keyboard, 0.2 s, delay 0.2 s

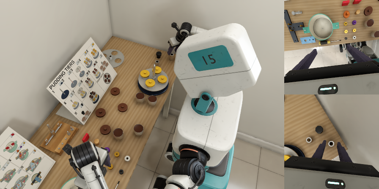R 213 1046 1143, -16 94 30, 89 0 45, 47. L -157 862 239, 0 100 0, 38 0 92, 128. Base. Camera 1123, 0 80 60, 100 -1 0

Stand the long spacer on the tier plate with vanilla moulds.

R> a1 f14 w1
